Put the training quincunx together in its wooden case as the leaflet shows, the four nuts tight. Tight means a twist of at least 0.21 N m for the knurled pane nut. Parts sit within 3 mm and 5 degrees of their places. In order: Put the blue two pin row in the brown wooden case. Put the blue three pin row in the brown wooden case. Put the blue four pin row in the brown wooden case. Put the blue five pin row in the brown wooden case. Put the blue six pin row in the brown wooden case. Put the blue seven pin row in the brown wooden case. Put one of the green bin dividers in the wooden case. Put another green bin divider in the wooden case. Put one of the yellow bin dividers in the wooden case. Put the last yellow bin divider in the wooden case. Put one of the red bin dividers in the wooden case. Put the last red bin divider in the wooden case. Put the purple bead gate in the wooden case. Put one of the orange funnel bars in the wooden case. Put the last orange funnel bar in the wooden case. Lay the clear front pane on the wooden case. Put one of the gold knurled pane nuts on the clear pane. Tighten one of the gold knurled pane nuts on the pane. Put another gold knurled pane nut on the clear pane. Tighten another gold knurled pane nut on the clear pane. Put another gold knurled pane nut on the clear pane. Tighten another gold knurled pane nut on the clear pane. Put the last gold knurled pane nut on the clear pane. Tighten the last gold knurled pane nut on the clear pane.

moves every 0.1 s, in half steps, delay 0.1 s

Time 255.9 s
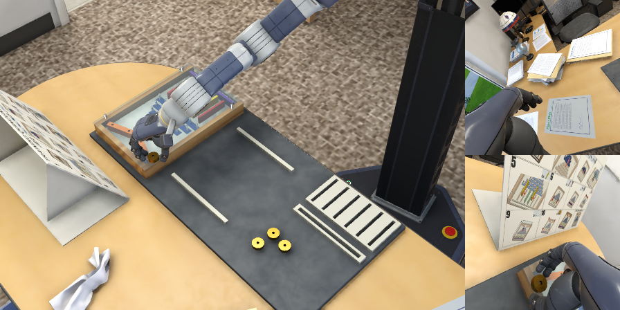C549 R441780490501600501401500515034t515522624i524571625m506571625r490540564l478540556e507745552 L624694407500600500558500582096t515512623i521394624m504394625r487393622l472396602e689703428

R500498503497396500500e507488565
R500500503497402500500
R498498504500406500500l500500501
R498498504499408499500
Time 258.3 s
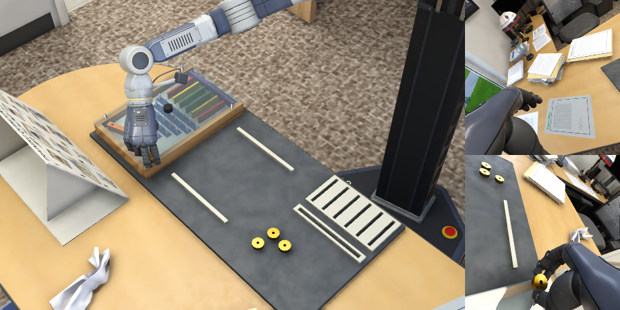C549 R441780490501600501495501400017t513531624i526563625m506563625r491540558l479540553e498732565 L624694407500600500558500582096t515512623i521394624m504394625r487393622l472396602e689703428

R503498500499592501500
R503498500500590500500
R503500500501590501500t509534485i495482493m498483492r500502499
R503500497501592501500
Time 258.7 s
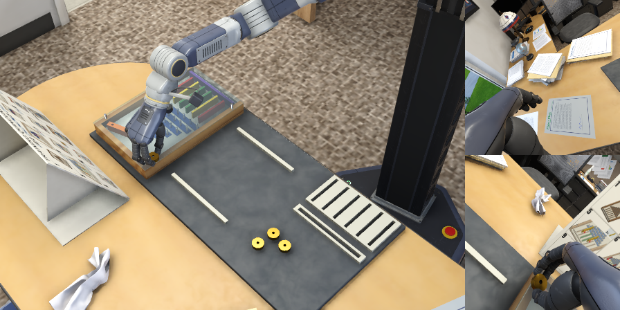C549 R441780490501600500432500427017t513531624i526563625m507563625r490541556l478541551e507740569 L624694407500600500558500582096t515512623i521394624m504394625r487393622l472396602e689702428

R501498499500594500500e501518449
R501498499500594500500
R501498499501594501500e478496433
R500498500501592501500
